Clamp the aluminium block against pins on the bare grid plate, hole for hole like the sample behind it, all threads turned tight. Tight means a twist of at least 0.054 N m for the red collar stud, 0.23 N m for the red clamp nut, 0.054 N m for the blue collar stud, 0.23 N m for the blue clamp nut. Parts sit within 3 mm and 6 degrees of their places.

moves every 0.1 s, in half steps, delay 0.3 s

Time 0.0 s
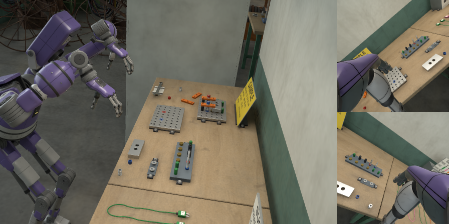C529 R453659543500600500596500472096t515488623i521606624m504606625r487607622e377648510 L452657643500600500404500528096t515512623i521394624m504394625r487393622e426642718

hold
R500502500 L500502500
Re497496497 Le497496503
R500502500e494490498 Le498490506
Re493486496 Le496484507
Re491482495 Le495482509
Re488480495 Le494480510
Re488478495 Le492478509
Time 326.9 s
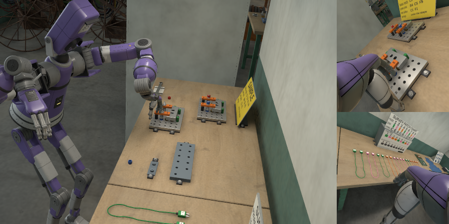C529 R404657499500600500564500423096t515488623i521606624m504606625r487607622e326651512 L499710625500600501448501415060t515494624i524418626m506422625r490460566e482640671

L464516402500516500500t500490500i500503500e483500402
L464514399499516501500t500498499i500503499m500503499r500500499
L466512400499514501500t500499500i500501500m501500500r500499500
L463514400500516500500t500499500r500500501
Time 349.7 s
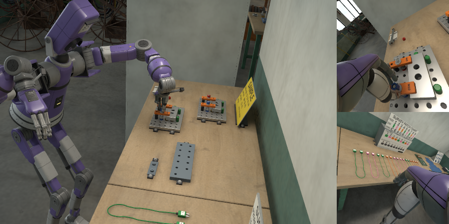C529 R404657499500600500564500423096t515488623i521606624m504606625r487607622e325651512 L510713654500600500527500404019t515470625i523436625m507437626r490460566e480643688

L500500500500546500500t500495499i500501500m499503499
L501500499500582500500t501489498i500502499m499505498r500499498e489484533
L500500500499600499500t501485496i499504498m499507497r500500497
L499500501500602500500t500484495i499506497m500508496r500500497e475488558
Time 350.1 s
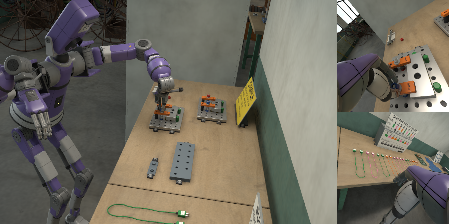C529 R404657499500600500564500423096t515488623i521606624m504606625r487607622e325651512 L510713654500600500521500402014t515469624i524441626m507441626r490460566e479643688

L499500501500604500500i499505498r500500497
L499500501500602500500t498486495r500500497
L500500500500600500500r500500497e452538594
L501500501499602499500r500500497
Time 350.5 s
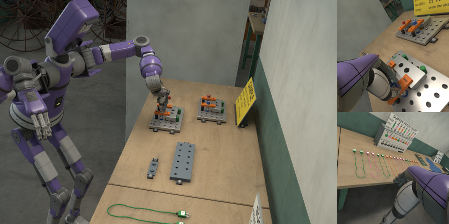C529 R404657499500600500564500423096t515488623i521606624m504606625r487607622e325651512 L510714653500600500444500417009t517466624i524442625m506441625r490460563e474641702

L500500503497602500500
L500500503500602500500t498486496r500499497
L501500501500596500500
L501500501497592500500
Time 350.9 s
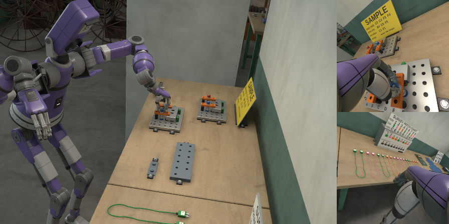C529 R404657499500600500564500423096t515488623i521606624m504606625r487607622e326651512 L510714653500600500404500470010t516466624i524442625m506441625r490460560e465647716

L503500503497584500500r500499499
L503500503499580501500
L501500501499576501500
L501500501500578500500r500499499
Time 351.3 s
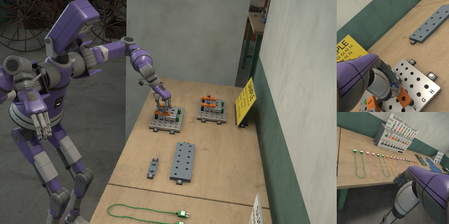C529 R404657499500600500564500423096t515488623i521606624m504606625r487607622e326651512 L510714654500600501414499551010t516466624i524442625m506441626r490459557e451654731

L501500501500578500500
L503500500499582501500
L503500500499590501500
L503500500499600501500e559482443
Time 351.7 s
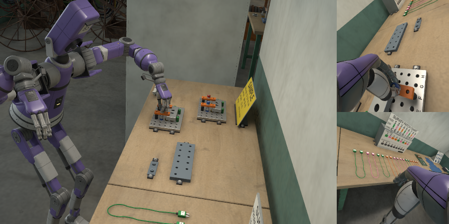C529 R404657499500600500564500423096t515488623i521606624m504606625r487607622e326651512 L510714654500600501457499590010t516466624i524442625m506441626r490457556e453653729

L501500499500604500500
L501500499500602500500
L501500499501604501500e560494414
L500500497501604501500
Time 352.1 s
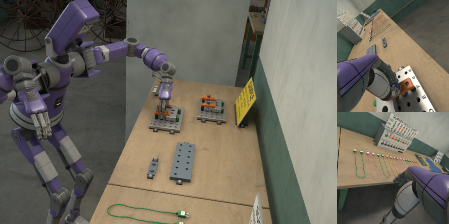C529 R404657499500600500564500423096t515488623i521606624m504606625r487607622e326651512 L510714654501600500525500597010t516466624i524442625m506440626r490457555e464651718

L500500497501606501500
L500500497501606501500t497487495e539492414
L500500497504606501500
L500500497504602501500e519486437
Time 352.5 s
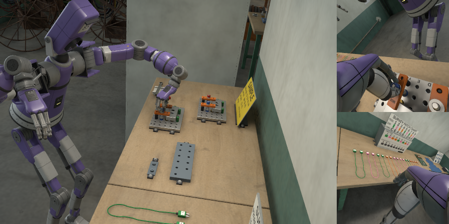C529 R404657499500600500564500423096t515488623i521606624m504606625r487607622e325650512 L510714654501600499580500560010t516466624i524442625m506441626r490457555e473650705

L499500499501606501500
L499500499501588501500
L499498499503548500500
hold
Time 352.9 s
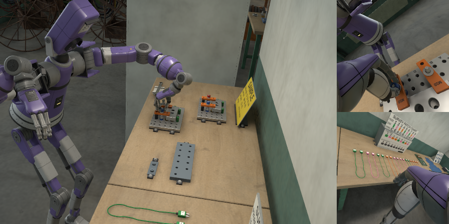C529 R404657499500600500564500423096t515488623i521606624m504606625r487607622e325651512 L510714654500600499597500475010t516466624i524442625m506441625r490457555e480648688

hold
Lt499492497i500502499m500505498
L499500499501496501500t500499500i500501500m500501500
L499500499501494501500t500501500i500499500m500499500
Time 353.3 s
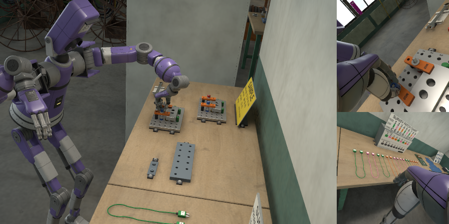C529 R404657499500600500564500423096t515488623i521606624m504606625r487607622e325651512 L511714654500600499585500447010t515466624i524442625m506441625r490457555e480647686

L499500499500488500500t500501500i500498500m500498500
L499500499501454499500t499501500i500497500m500498500e496498510
L500500500500416500500t499502500i500497500m500497500
L501498501500398500500t500505500i500494500m500494500r500501503
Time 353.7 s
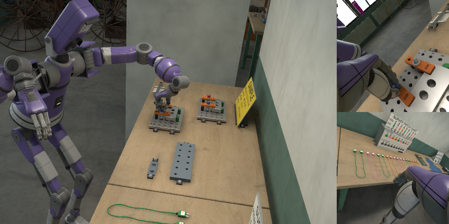C529 R404657499500600500564500423096t515488623i521606624m504606625r487607622e325651512 L510714654500600500587500450013t516468624i524441625m507440626r490457555e480648686

L501500501500396500500t500504500i499494501r500501505e482508556
L500500500500396500500i500496501r500501506
L499500501499396499500i500499500r500501506e465502581
L499498501499396499500r500501505
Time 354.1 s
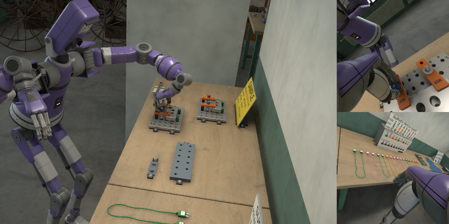C529 R404657499500600500564500423096t515488623i521606624m504606625r487607622e326651512 L510714654500600500600500499019t515471624i524437625m507436626r490457556e479649691

L499500501500398500500r500501504e451500582
L500500500500398500500
L500500500499398499500
L499500501499402499500
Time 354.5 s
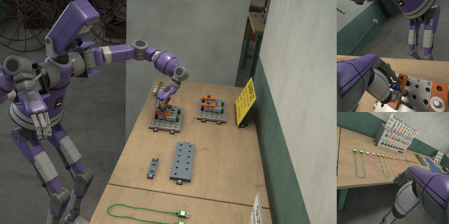C529 R404657499500600500564500423096t515488623i521606624m504606625r487607622e326651512 L510714654500600501571499571025t515473624i524434625m507433626r490459564e472650708

L499500501499408499500
L499500499499414499500
L499500499499420499500
L499500499500422500500
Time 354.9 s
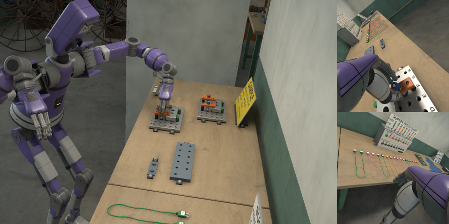C529 R404657499500600500564500423096t515488623i521606624m504606625r487607622e326651512 L510714654500600501501499600025t515473624i524434625m507433626r490460566e459651724

L499500499500424500500
L500500500500422500500
L500500500500420500500
L503500500499414499500
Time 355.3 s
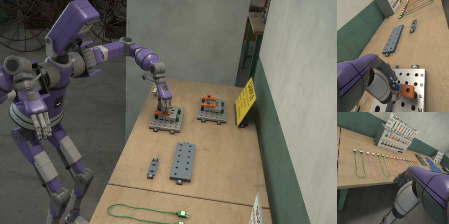C529 R404657499500600500564500423096t515488623i521606624m504606625r487607622e326651512 L510714654500600501443499582025t515473624i524434625m507433626r490460566e451654731

L503498500499408499500e546478463
L501498499500402500500
L503500500501398499500
L501502499503396500500
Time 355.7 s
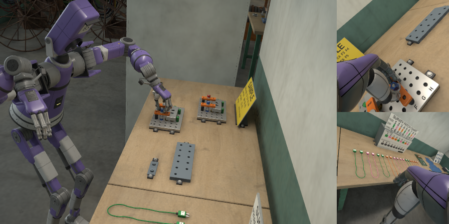C529 R404657499500600500564500423096t515488623i521606624m504606625r487607622e326651512 L510714654499600500406499534025t515473624i524434625m507433626r490460566e453654729

L501500499501396501500e564480413
L500500500501394501500e557478409
L499502501501396501500
L500500500501396501500e535502427
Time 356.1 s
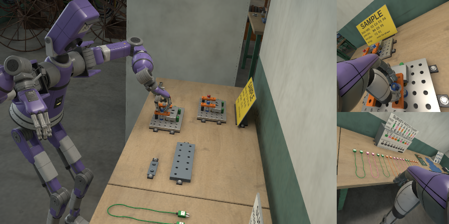C529 R404657499500600500564500423096t515488623i521606624m504606625r487607622e326651512 L510714654500600500408500461025t515473624i524434625m507433626r490460566e467649715

L500500500501398501500e527494433
L500500500501396501500e522486436
L500500500501408501500e513474450
L500498500500446500500
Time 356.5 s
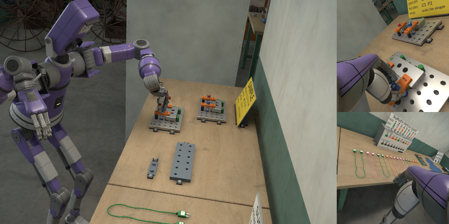C529 R404657499500600500564500423096t515488623i521606624m504606625r487607622e326651512 L510714654500600500473500404025t515473624i524434625m507433626r490460566e478646694

L500498500500482500500
hold
hold
Lt500497500i500502500m500504499
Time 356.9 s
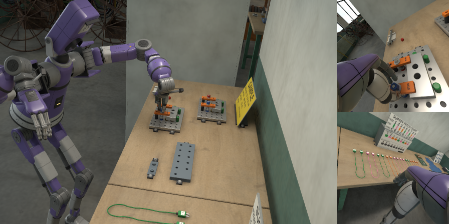C529 R404657499500600500564500423096t515488623i521606624m504606625r487607622e326651512 L510714654500600500527500404025t515473624i524434625m507433626r490460566e480643687

L501500499499502499500t500495500i500504500m500506499
Lt500495500
L500500500500504500500t500496500i500504500m500505500
L500500500500506500500t500496500i500504500m500504500
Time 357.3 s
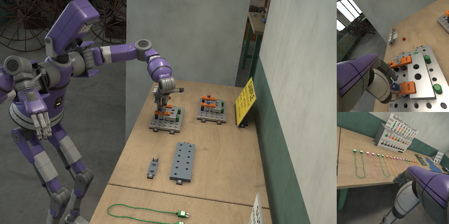C529 R404657499500600500564500423096t515488623i521606624m504606625r487607622e326651512 L510714654500600500527500404022t515472624i524435625m507435625r490460566e480643687

L500500500500512500500t499500500i500504500m500499500
L500500500500546500500t500501500i500504500
L500502500500584500500t500498500i499500500m500501500e489486533
L499500501500602500500t500492498i499502499m500505499r500500499
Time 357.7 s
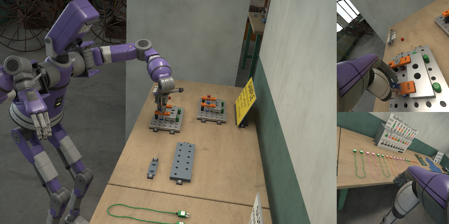C529 R404657499500600500564500423096t515488623i521606624m504606625r487607622e326651512 L510714654500600500521500402013t515468625i524440625m507439625r490460566e479643688

L499500501500604500500t501487496i499504498m499507498r500500497e475490558
L499502501500602500500t500484495i499506498m499507497
L499500501500602500500r500500497e461520583
L500500503500600500500i499506498r500500497e452540594
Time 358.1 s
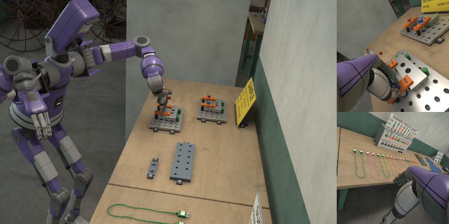C529 R404657499500600500564500423096t515488623i521606624m504606625r487607622e325651512 L510714653500600500453500412011t516467625i523441625m506440625r490460565e476640698

L500500503499602499500r500500497
L500500503499604499500t499486495r500500497
L502500504500604500500r500499497
L502500504500596500500
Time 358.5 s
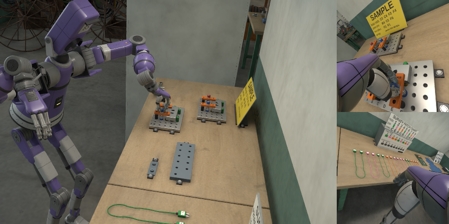C529 R404657499500600500564500423096t515488623i521606624m504606625r487607622e325651512 L510714653500600500408500461010t517466624i523442625m506441625r490460561e469645711

L502500504499590499500
L503500503497586500500r500499498
L503500503499580501500
L503500503499576501500
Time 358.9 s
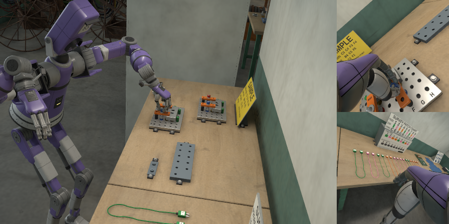C529 R404657499500600500564500423096t515488623i521606624m504606625r487607622e326651512 L510714653500600501407499535010t517466624i523442625m506440625r490459558e455652727

L504500501499576501500
L504500501497576500500t498487495m500507497r499499499
L504500501497580500500
L504500501499588501500
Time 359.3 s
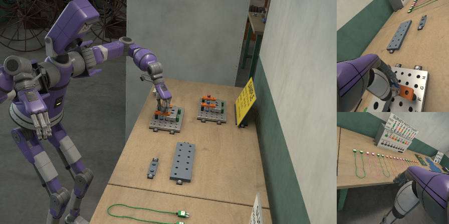C529 R404657499500600500564500423096t515488623i521606624m504606625r487607622e326651512 L510714654500600501444499583010t516466624i523442625m506440625r490458556e451654731

L506500500500596500500
L504500498500600500500
L504500498500604503500
L503500497500602503500e563496414
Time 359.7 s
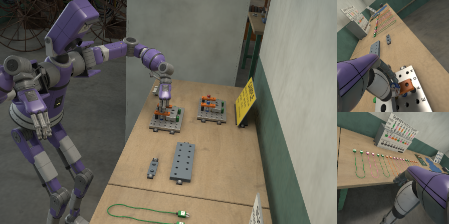C529 R404657499500600500564500423096t515488623i521606624m504606625r487607622e326651512 L510714654501600500514499599010t516466624i523442625m506440625r489457555e461652722

L503500497500602500500
L503498497500602500500e547496414
L501500496501604501500e540490413
L501500496501604501500t497487496
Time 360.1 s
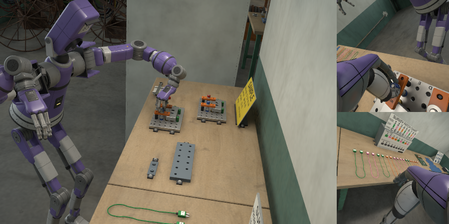C529 R404657499500600500564500423096t515488623i521606624m504606625r487607622e326651512 L510714654501600500574499568010t516466624i523442625m506440625r489457555e471651710

L501498496501602501500e522492436
L498498496503604500500
L498498496503592500500e508486467
L498500496501550501500
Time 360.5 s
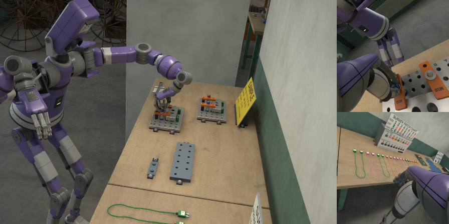C529 R404657499500600500564500423096t515488623i521606624m504606625r487607622e326651512 L511714654500600499599499487010t515466624i523442625m506440625r489457555e479650690

L498500496501516501500
hold
hold
L497498497500496500500t499491497i500502499m500505498
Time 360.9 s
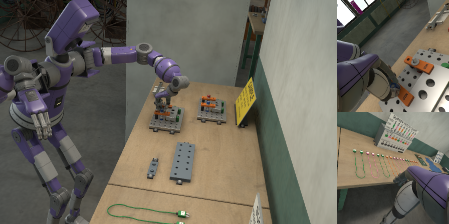C529 R404657499500600500564500423096t515488623i521606624m504606625r487607622e325650512 L511714654500600500584500446010t515466624i523443624m506440625r489457555e480648686

L497498497500494500500t500498500i500501500m500501500
L497500497499494501500t500501500i500499500m500499500
L498500496499486501500t500501500i500498500m500499500
L500500497500452500500t499501500i500498500m500498500
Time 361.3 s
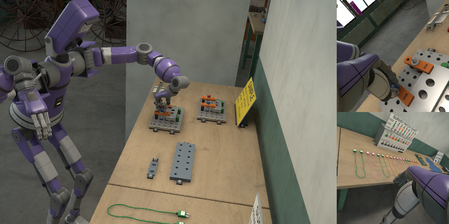C529 R404657499500600500564500423096t515488623i521606624m504606625r487607622e325650512 L511714654501600500585500447011t515467624i524442625m506440625r489457555e480648686

L500500500500416500500t499502500i500498500m500497500e493508526
L499500501500398500500t500504500i499495500m500495500r500501503
L500498500500398500500t500504500i499494500r500501505
L500500500500398500500i500495500r501501505e473500567
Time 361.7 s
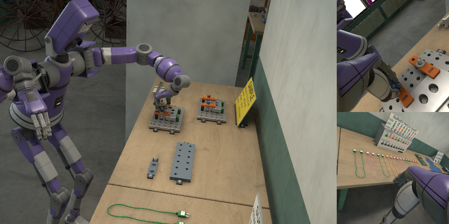C529 R404657499500600500564500423096t515488623i521606624m504606625r487607622e325651512 L510714654500600500598500480016t515469625i524439625m506438625r489457555e480649689

L500500500499398501500m500499500r501501505
L501500501497398500500r500501505
L500500503499396499500r500501504
L499498501499396499500r500501503e440500586
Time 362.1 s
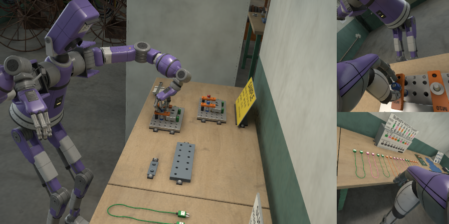C529 R404657499500600500564500423096t515488623i521606624m504606625r487607622e325650512 L510714653500600501583500555024t515473624i523433625m506434625r490458561e475650703

L497500500499398499500
L499500499499404499500
L500500500500408500500
L499500501500414500500
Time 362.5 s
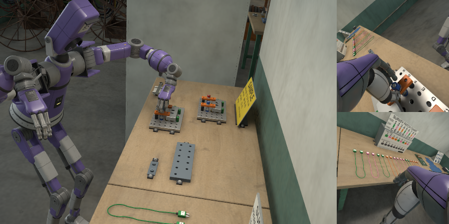C529 R404657499500600500564500423096t515488623i521606624m504606625r487607622e325650512 L510714654500600501520499598025t515473624i524433625m506433625r490460566e462651721

L497500500499422499500
L499500499497422500500
L501500499499424501500
L500500500500424500500
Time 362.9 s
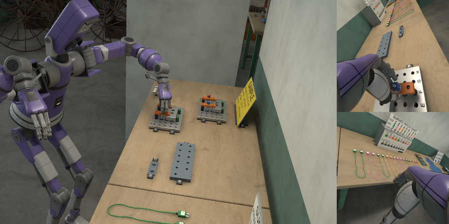C529 R404657499500600500564500423096t515488623i521606624m504606625r487607622e325650512 L510714654500600501462499593025t515473624i524433625m506433625r490460566e454653728

L500500500500418500500
L501500499499412499500
L504500498500408497500
L503500500500402500500e561480447
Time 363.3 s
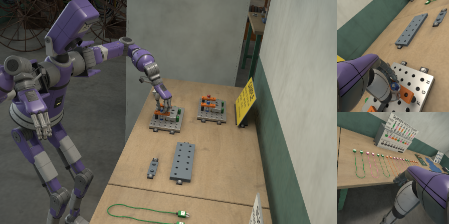C529 R404657499500600500564500423096t515488623i521606624m504606625r487607622e325650512 L510714654499600500417499556025t515473624i524433625m506433625r490460566e451654731

L501500499500398500500
L501498501503394500500
L500500500501398501500e563484414
L500500500501398501500e554482415
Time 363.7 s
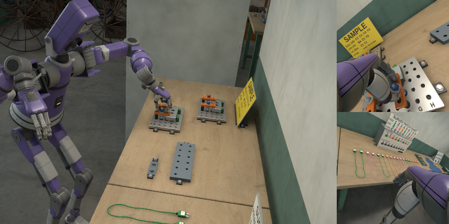C529 R404657499500600500564500423096t515488623i521606624m504606625r487607622e326651512 L510714653500600499402500478025t515473624i524433625m506433625r490460566e463651720

L500500500501394501500
L500502500501396501500e537504426
L499502499500398503500e527486433
L499500499500396503500e522472434
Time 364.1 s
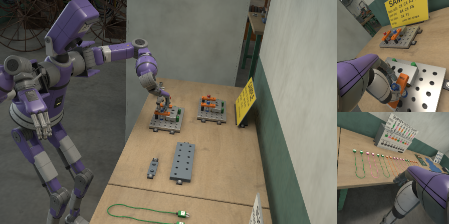C529 R404657499500600500564500423096t515488623i521606624m504606625r487607622e325650512 L510714654501600499438500421025t515473624i524433625m506433625r490460566e473648706

L501498499500406500500e514474448
L501498499501444499500
hold
L499500501
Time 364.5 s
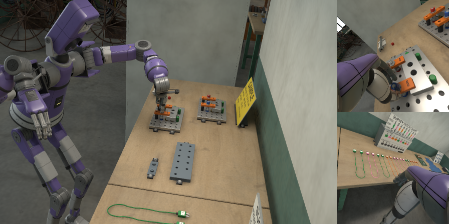C529 R404657499500600500564500423096t515488623i521606624m504606625r487607622e326651512 L510714654500600500511500401025t515473624i524433625m506433625r490460566e479645691

hold
hold
Lt500499500i500499501
L500500500499500501500t500494500i500503501m500505500
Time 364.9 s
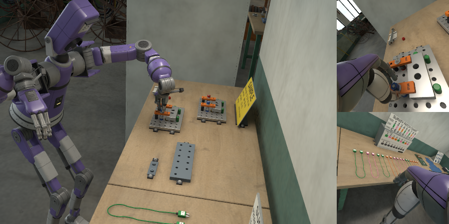C529 R404657499500600500564500423096t515488623i521606624m504606625r487607622e325650512 L510714654501600500527500404025t515473624i524433625m506433625r490460566e480644688

L500498500i500504500
L500498500500502500500t500495500i500506500m500505500
L500500500500504500500t500495500i500506500m500505500
L500500500500506500500t500500499i500506500m500505500
L500500500500512500500i500506500m500500499
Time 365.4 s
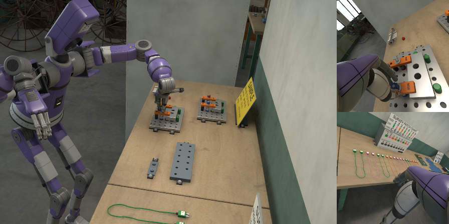C529 R404657499500600500564500423096t515488623i521606624m504606625r487607622e325650512 L510714654500600500526500403016t515468625i524436626m506438625r490460566e480644688

L500502500500546500500t500495499i500503499m500503499e494488516
L500500500500582500500t501486497i499504498m500506498r500500498
L500500500500598500500t502480494i498506497m499509496r500500497
L499500501500600500500t501478492i498508497m499510495r500500497e475490558
